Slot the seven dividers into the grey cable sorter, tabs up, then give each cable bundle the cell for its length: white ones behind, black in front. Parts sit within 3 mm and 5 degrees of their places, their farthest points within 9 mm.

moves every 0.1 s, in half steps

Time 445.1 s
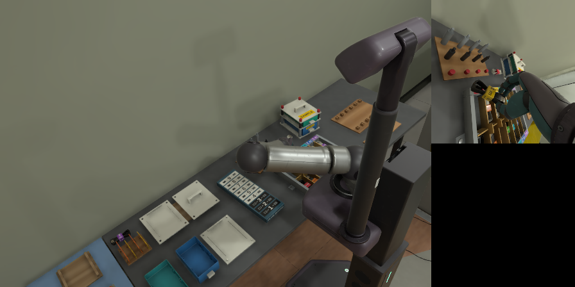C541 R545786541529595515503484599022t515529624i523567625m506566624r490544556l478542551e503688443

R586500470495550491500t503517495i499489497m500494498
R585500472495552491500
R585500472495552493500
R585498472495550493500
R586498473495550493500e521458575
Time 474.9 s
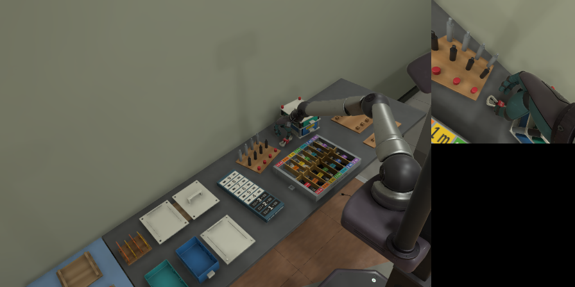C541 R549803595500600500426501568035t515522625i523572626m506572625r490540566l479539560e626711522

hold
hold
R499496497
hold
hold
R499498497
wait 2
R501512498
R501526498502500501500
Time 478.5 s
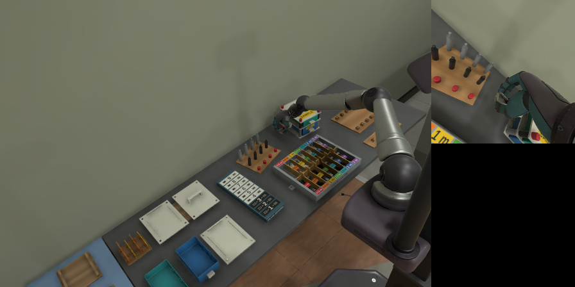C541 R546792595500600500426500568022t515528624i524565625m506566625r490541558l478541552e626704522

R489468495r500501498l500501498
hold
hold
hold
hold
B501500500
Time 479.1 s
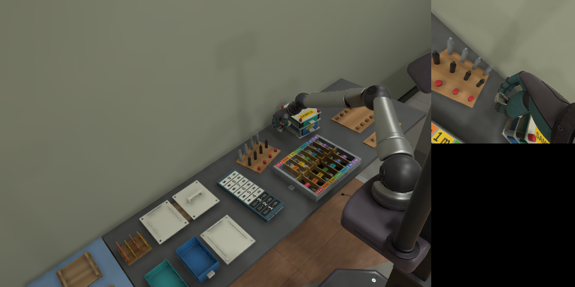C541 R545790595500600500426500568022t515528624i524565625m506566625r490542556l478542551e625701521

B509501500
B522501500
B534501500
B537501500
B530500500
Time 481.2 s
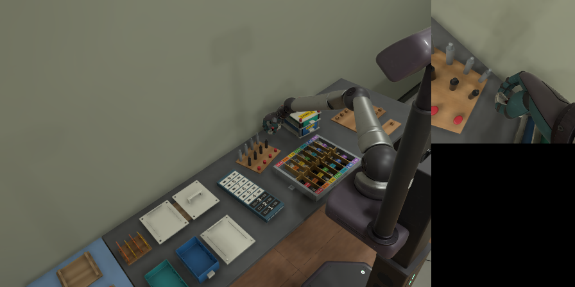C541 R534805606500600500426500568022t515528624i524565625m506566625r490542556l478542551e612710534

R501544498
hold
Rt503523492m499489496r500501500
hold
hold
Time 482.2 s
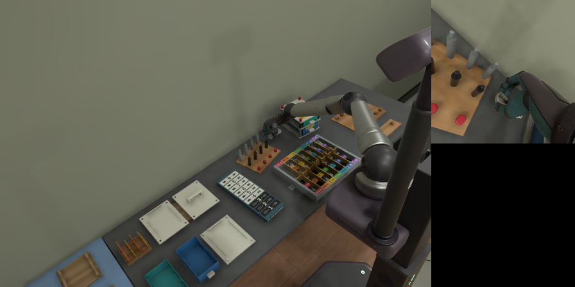C541 R534812606500600500426500568022t516528624i524565626m506566625r490543556l478542551e610716534

R501532498
R501526498
R501516498
hold
hold
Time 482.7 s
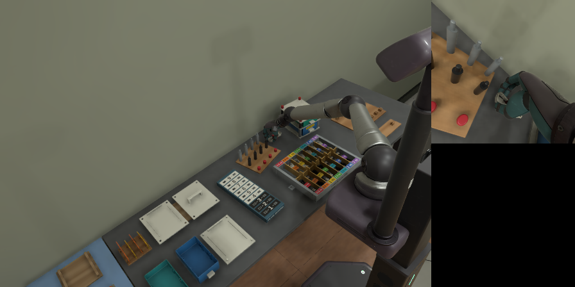C541 R534816606500600500426500568022t516528624i524565626m506566625r490543556l478542551e609720534

hold
Rt501522493
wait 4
R501498498
hold
hold
Rt500512497i499494498m500495498
R501496498t501500500i500499500m500499500
R501494498t500498500i500502500m500502500e504510500
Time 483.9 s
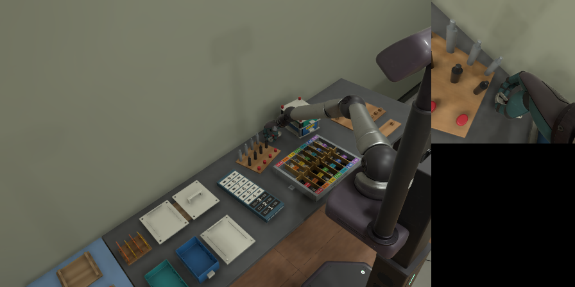C541 R534816606500600500426500568023t516527625i524565626m506566625r490543556l478542551e609720534

R501490498t500496500i500504500m500504500e504504500
R501480498t499493500i500508500m500508500r500499502l500499501
R501466498r500497503l501498505
R501442498t499497500i500504500m501503500r500498506l500499504
R503422499r500499504l501498504
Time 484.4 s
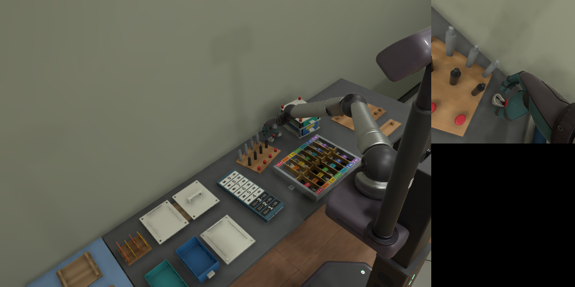C541 R534812606500600500426500568039t515520625i524574626m506574625r490540559l478540554e611717534

R519412516r500500503l501499504
R538418536r500500502l501499504
R555448556r500500502
R559480562r500500502
R548510548r500500502
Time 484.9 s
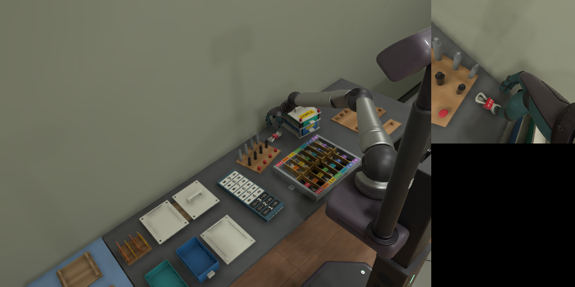C541 R541799614500600500426500568038t515520625i524574626m507573625r490540564l479539559e615713534

R530524530r500500502l500500501
R514520511
R505512503
hold
hold
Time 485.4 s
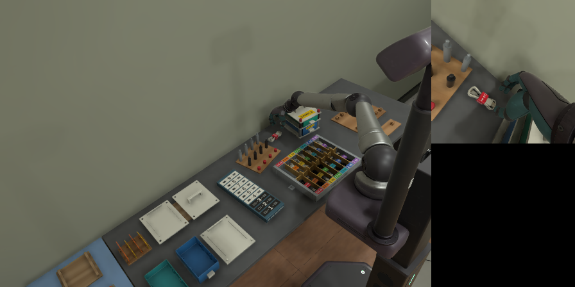C541 R545803618500600500426500568038t515520625i524574626m507573625r490540566l479539560e615718534

hold
R501504498497502496500
R501510498495504493500
R503522499488508488500
R504532497485510486500
R504546497486508487500
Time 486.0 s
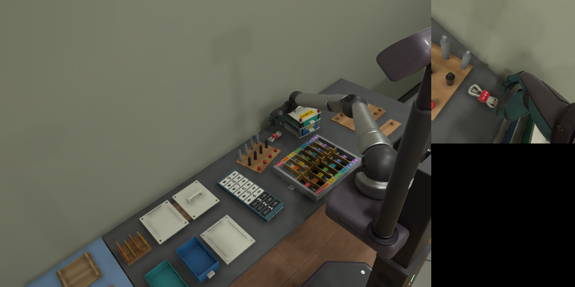C541 R545806618505600495429507570038t515520625i524574626m507573625r490540566l479539560e610719534

R502552496
R502550496
R502542496
hold
R501512498
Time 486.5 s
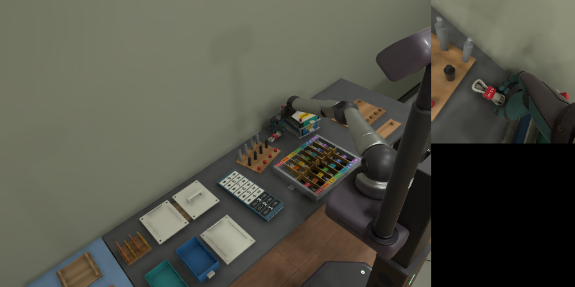C541 R546815617508599491430512571038t515520625i524574626m507573625r490540566l479539560e603726533

hold
hold
hold
Rt500507500i500493500m500494500
Rt500512500i500487500m500488500
Rt500504500i500496500m500497500
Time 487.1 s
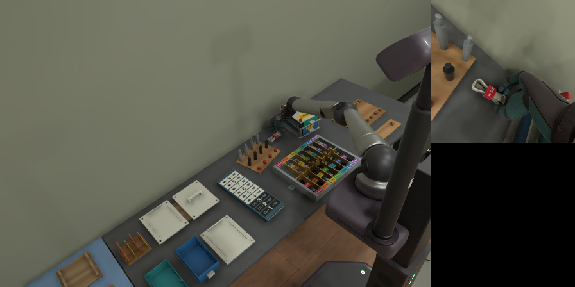C541 R546815618508599491430512571027t515526625i524568626m507568625r490540566l479539560e603727533

Rt501509498i499496499m500497499r500500499l500501499
Rt502520494i498493497m499494497r500500497l501500498
Rt503528490i498486496m499488495l501500497
R501494498i498486495m499488495r500500497l501500497
R499478497t503526491i498484495m500486495r500500497e508494502
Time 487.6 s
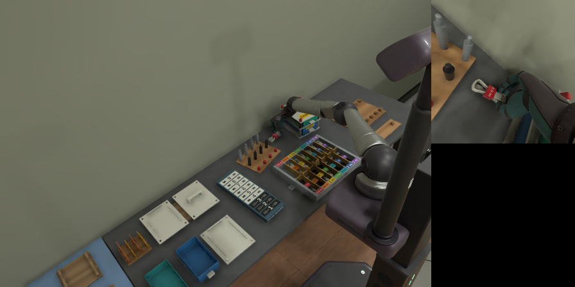C541 R546815618508599491430512571022t514530624i524567626m506566625r490540563l479539557e603726533

R499456497r500500497l500500497
R499422497t504526490r500500497
R503394495500504500500m499487495r500500497l500500498
R502384477503512499500l500501498
R503390457504524495500
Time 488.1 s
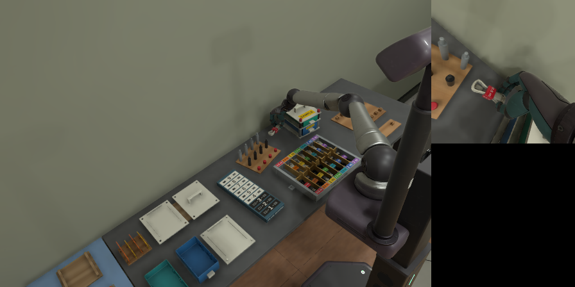C541 R546801617508599492432512572021t514530624i524567625m506566625r491540558l479539553e609715534

R503416435508534493500r499501498l500501498e521348488
R505446420509542491500
R509470413509546491500
R510484411507550490500r500502499l500501499
R510488411506550492500
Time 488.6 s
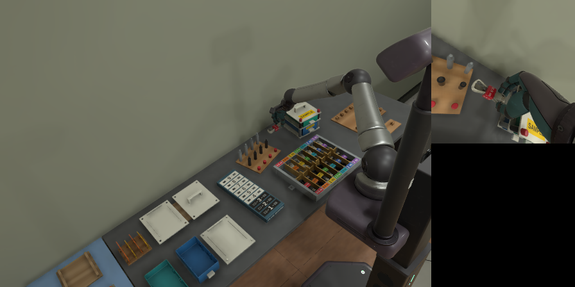C541 R546790603513599495454511588021t514530624i524567625m506566625r490541556l478541551e606685530

R509490413507550490500e408404455
R508490415507550490500
R508490415506550487500
R507492417506550487500
R507494417506550487500
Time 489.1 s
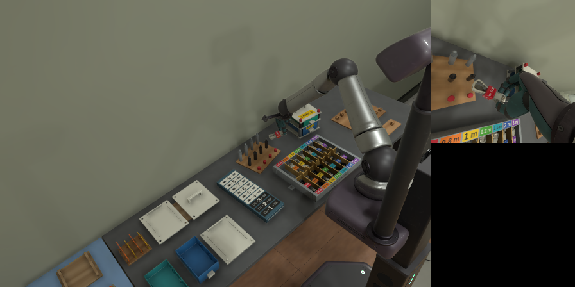C541 R548789587518598494486509599021t514530624i524567625m506566625r490542556l478541551e590669522

R507496417504550487500
R505496416503550486500
R505496416503550486500e454494480
R505498416501550485500
R507498417500550487500
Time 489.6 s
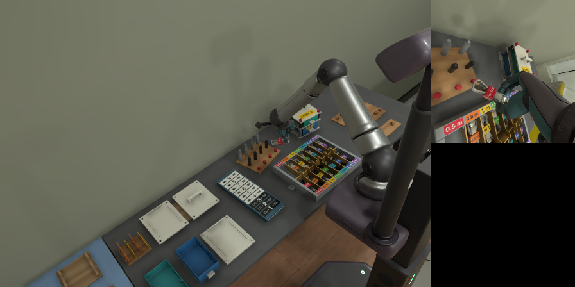C541 R549788570524596489520506598021t514530624i524567625m506566625r490542556l478541551e579666516

R507498417498548486500
R507498417498548486500
R507500417495548487500
R507500417495548487500
R507500417494548486500
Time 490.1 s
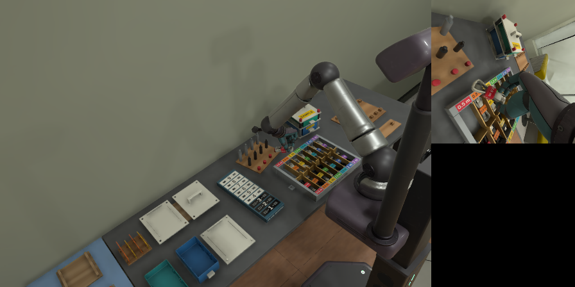C541 R551788554527594479551504586021t514530624i524567625m506566625r490542556l478541551e572667514

R509498418494550486500e479516501
R508502419493548488500e485518504
R508516424492546489500e484528510
R509532431492542489500e480538513
R507542450495530493500e481544515
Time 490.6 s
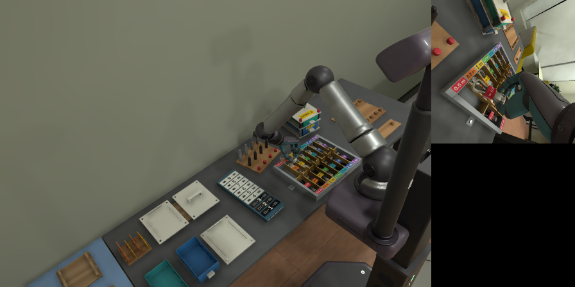C541 R552790538526590467576502565021t514530624i524567625m506566625r490542556l478541551e568671514

R505544471
R504532487
hold
hold
hold
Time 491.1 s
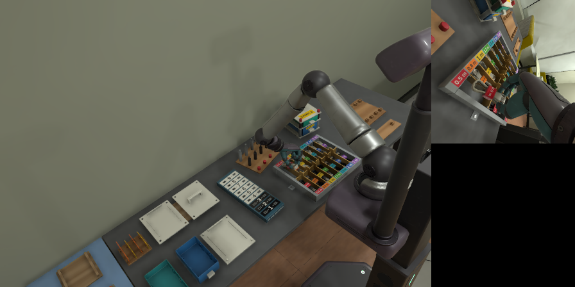C541 R552796534526590464580501559021t514530624i524567625m506566625r490542556l478541551e566675516

hold
Rt503525491m500487494r500501500
hold
R502500501
hold
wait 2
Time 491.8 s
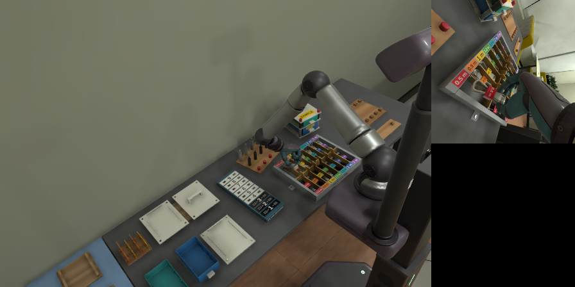C541 R552796535525590464580501559022t514530624i524567625m506566625r490543556l478541551e566676516

R500508500498500499500
R500520500497500496500
R500530500
R500534500
R500536500498500499500
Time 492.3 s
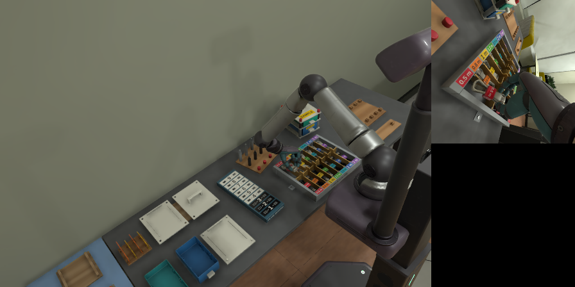C541 R552800535527589462580501559022t514530624i524567625m506566625r490543556l478541551e564679517

R500538500
R501536498
R503530499
R503520499
hold
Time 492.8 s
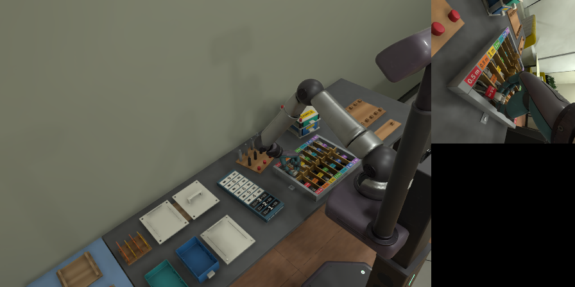C541 R552807535527588462580501559021t514530624i524566625m506566625r490543556l478541551e562685518

hold
hold
Rt502519494i499489497m499490496
Rt501507498i500496499m500496499
Rt500499500i500501500m500501500
Rt500497500i500504500m500504500
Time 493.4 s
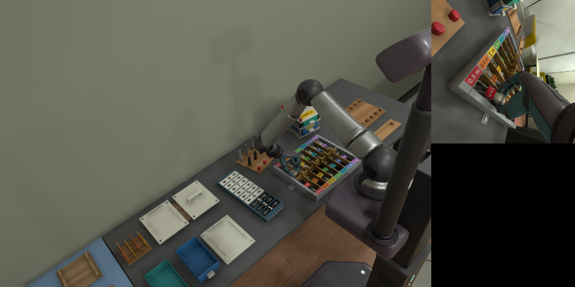C541 R552807535527588462580501559024t514527624i524566625m506566625r490543556l478541551e562685518

Rt500496500i500506500m500506500
Rt501483499i500517500m500517500r500498503l500500503
Rt502470499i501532500m500524501r500497504l500499503
Rt502471500i501545497m500532500r500499505l501498506
Rt501481500i500542495m500522500r500499503l500499504
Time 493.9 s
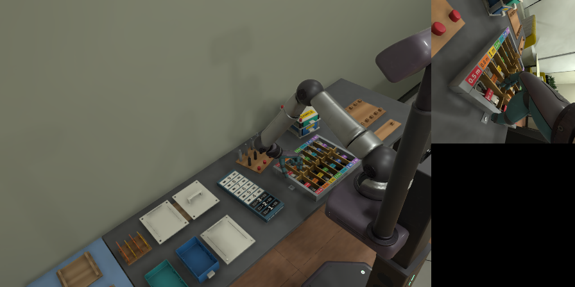C541 R552807535527588462580501559080t515499624i524597626m506593626r490541560l478540554e562685518

R503498499t500491499i499510498m500513499l500500503
R501484498504500502500t499494499r500500502l500500502
R504466497505500504500i501494503r500500502e515468496
R521442499509500509500m500501500r500500502e535438492
R545428500509500513500r500500502l501500501
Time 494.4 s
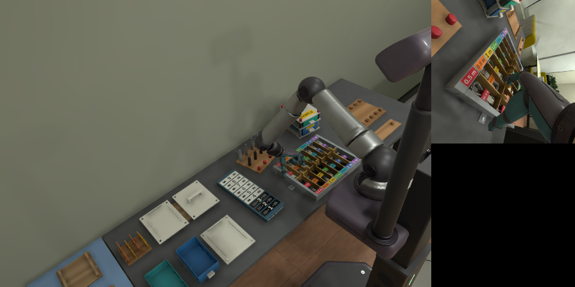C541 R553803535525590464580501559096t515488623i524606624m506606625r490540563l478540558e564681517

R577430502513500520500r500500502
R607444503515500528500r500500502
R628460502518502531500l500500501
R637470502517502533500e602406474
R640474501517500533500e602416469
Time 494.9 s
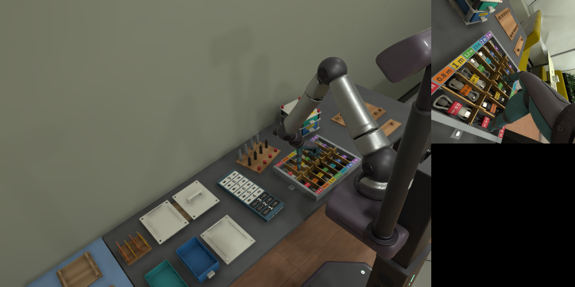C541 R571793536509596474580509560096t515488623i524606624m506606625r490540566l479540560e580661513

R639474499517500533500e597426465
R632476498517500533500
R620478496515502529500
R596482495511502523500
R568488497507500517500
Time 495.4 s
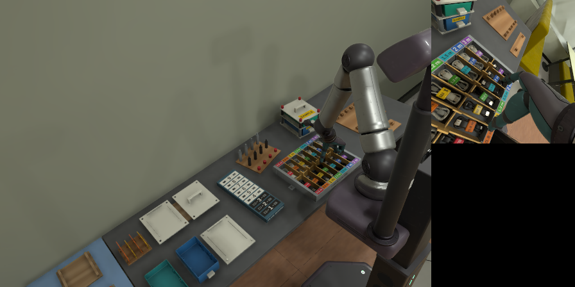C541 R595789537489598484577519561096t515488623i524606624m506606625r490540566l479540560e597648506

R539492497
hold
R508498497501500503500
hold
hold
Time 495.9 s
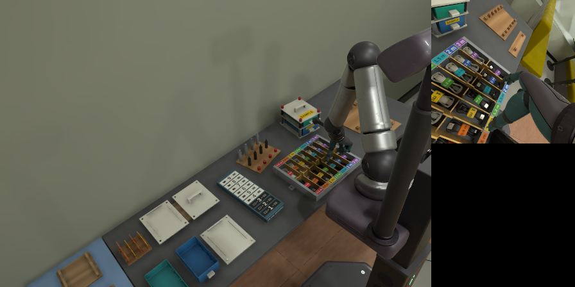C541 R600788537484598486576521561096t515488623i524606624m506606625r490540566l479540560e600646505

hold
hold
Rt511506502i500505498m500502500r500500501
Rt541531500i501515493m500510498r500498510l500500502
Rt559561484i502528482m499522494r497518544l498504524
Rt546584464i502527480m498535486r493567551l489533544
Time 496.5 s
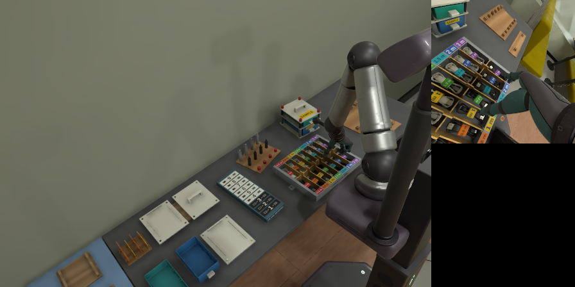C541 R600788537484598486576521561089t555515623i525621617m506617623r490539582l477538566e600646505

Rt504586453i502524478m498532483r492600521l485571531
Ri501513487m499518488l485576502
Rt482527484i500504495m500509491r499538482l488547485
Rt489508497i501500500m500499500r500510492
Rt493497507i501492508m500467518r501487509l498502498
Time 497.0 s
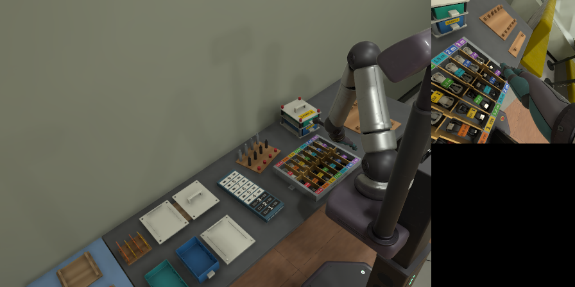C541 R600788537484598486576521561028t560601577i526639603m504649606r482639603l461618590e600646505

Rt490488513i502481514m500412510r504433515l504468515
Rt483482515i502475516m501398467r507401481l513427501
Rt479483510i501481511m501431440r507420448l516424469
Rt484489505i501489505r503467442l507454452
Ri500495502l505489467
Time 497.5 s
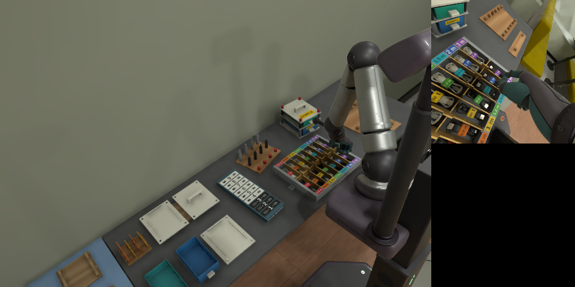C541 R600788537484598486576521561000t535581594i529613620m505540570r490536569l475536569e600646505

Rt498497501i500497501m500500494r500501490l503501487
Rl501501495
R488502497503500499500r500500499l501500497
R470506492504500497500t500499500
R436514485506500492500
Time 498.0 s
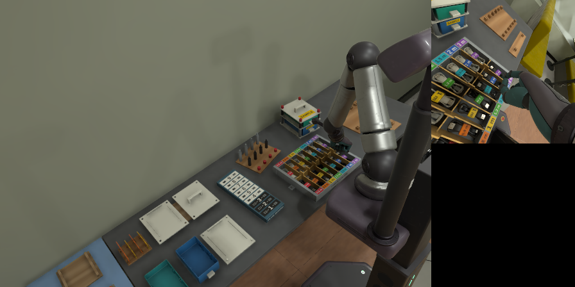C541 R598788537485598487576520562000t533578595i529610621m505540564r490538559l478537555e598647505

R406522479508500488500e429530519
R382528474511500487500e410542521
R369532472511500486500e400550518
R366532470513500486500e392554512
R364534469511500486500e390560507
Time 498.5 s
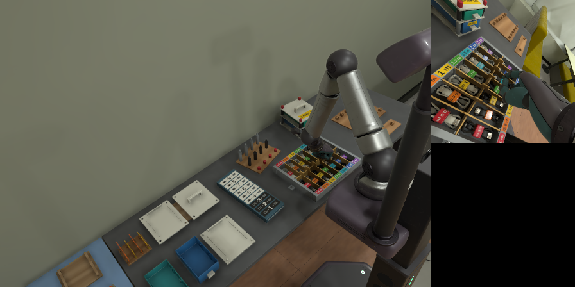C541 R577794533493600493577510563000t533578595i529610621m505540564r490538559l478537555e582654508

R365534467511500486500e391562500
R365534467511500486500e392568494
R365534467511500486500e393568486
R366534470513500486500e398574481
R384542473510500489500
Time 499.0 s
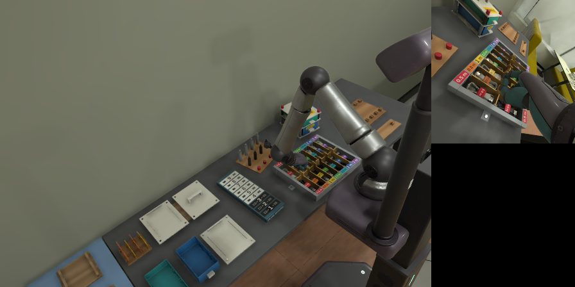C541 R551800528503600501578497563000t533578595i529610621m505540564r490538559l478537555e561668507

R412552479508500493500
R446556487504500495500
R474556494
R492546498
R500534500
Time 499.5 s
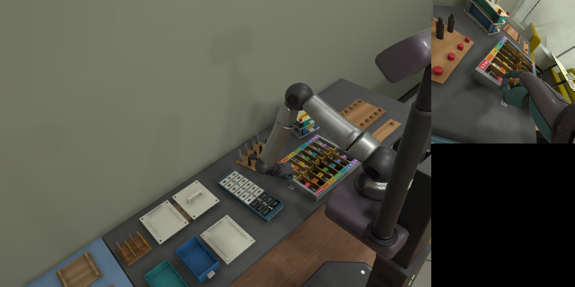C541 R539811525507600505578491562000t533578595i529610621m505540564r490538559l478537555e549680506

R503522499
R503514499
R502508501
R501504503
R502502505
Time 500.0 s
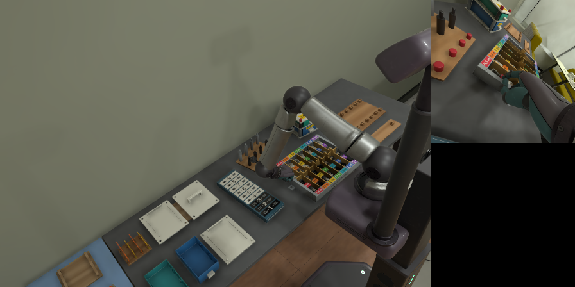C541 R539814525507600505578491563000t533578595i529610621m505540564r490538559l478537555e548683506

hold
R502500505
R502500505
R502498505
R503496504
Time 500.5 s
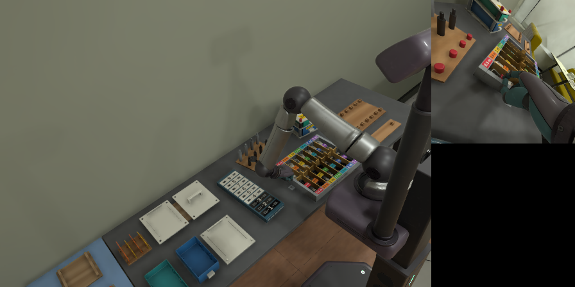C541 R539814526507600505578491562000t533578595i528610621m505540564r490538559l478537555e548683506

R503488504i501500501e508494506
R502480501e513486506
R502468501
R503462499i500499500
R503466499i500500499
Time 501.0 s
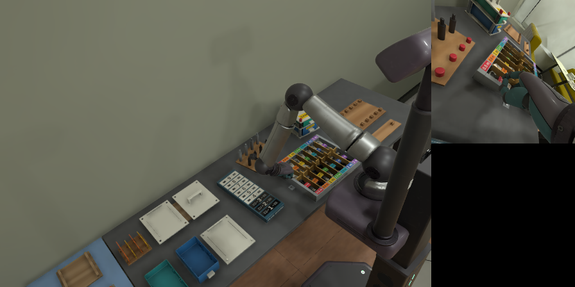C541 R539810527507600505578491563000t533578595i529610622m505540564r490538559l478537555e550680506

hold
hold
hold
hold
R512498508
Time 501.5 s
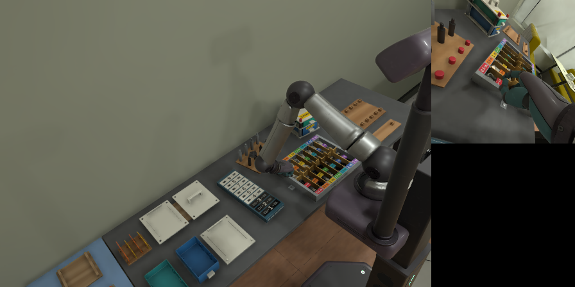C541 R539807526507600505578491563000t533578595i529610621m505540564r490538559l478537555e551678506

R525498517
R547498536
R569500551e535490524
R582502564e543492530
R584506565e544496533
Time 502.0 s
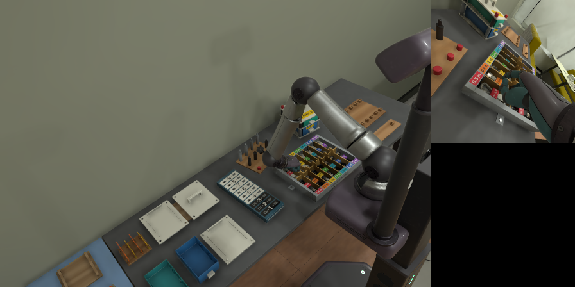C541 R549808535507600505578491563000t533578595i529610621m505540564r490538559l478537555e555676509

R567518550e529510527
R541530529e510524520
R521532512e497530514
R509528504
R504520502
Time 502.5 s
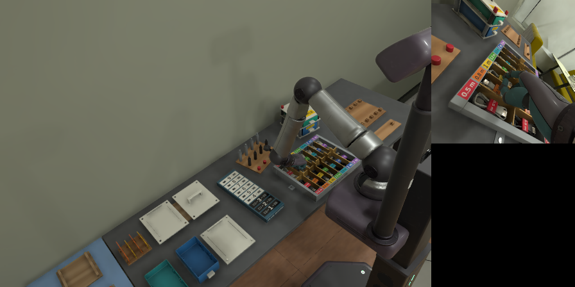C541 R556813540507600505578492563000t533578595i529610621m505540564r490538559l478537555e559679513

R503514499
R499508497
hold
R498502495
R496502494i499498501
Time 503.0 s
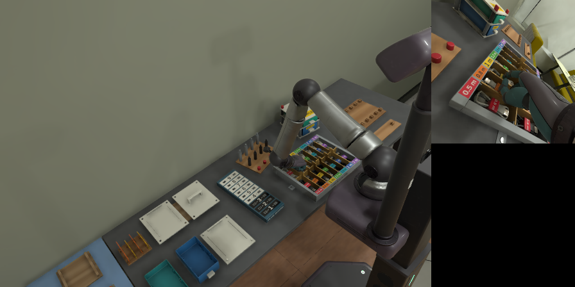C541 R555814540507600505578491563000t533578595i529612620m505540564r490538559l478537555e557681513

R496502494
R496500494i499497502
R498498495i499496502
R500494496i499494502
R501486498i499494502
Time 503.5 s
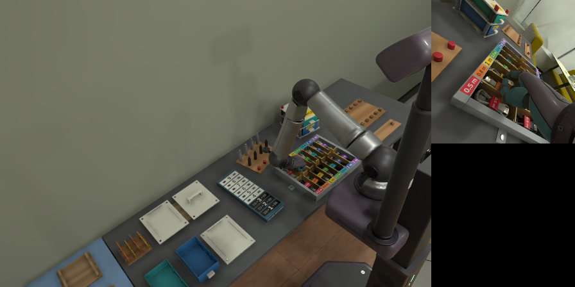C541 R555814539507600505578491562000t533578595i529610621m505540564r490538559l478537555e557681513

R501480498
R504490502i500497501
R505504503i500501500
R505512503i501502499
R505514503
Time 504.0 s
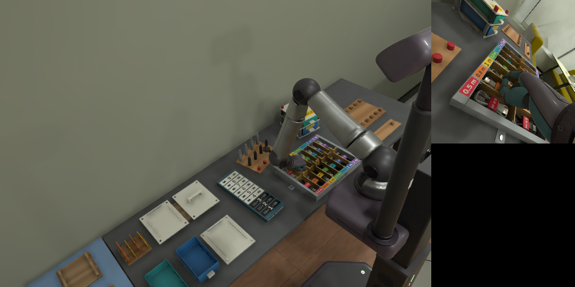C541 R555813539507600505578491563000t533578595i529609622m505540564r490538559l478537555e557680512

Ri500501499
R505504503i500501500
hold
R507502504
R507502504
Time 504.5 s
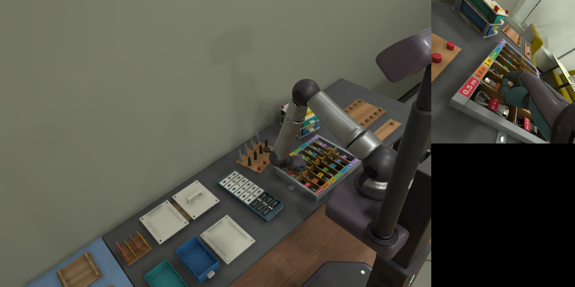C541 R555814540507600505577491563000t533578595i528609622m505540564r490538559l478537555e557681512

R507502504
Ri501501500
R506498501
R504488500
R504478500i500502499
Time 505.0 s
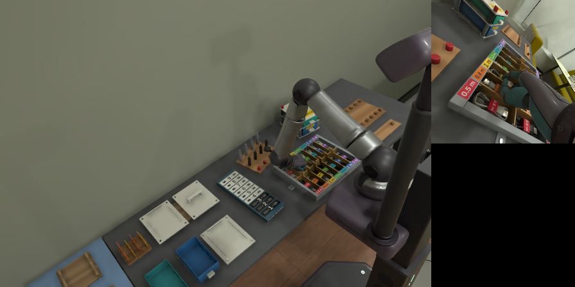C541 R556813540507600505578491563000t533578595i529610622m505540564r490538559l478537555e557680513

R503466499e519472498
R503460499i499500500
R503468499i500499500
R502480501
Ri500499500
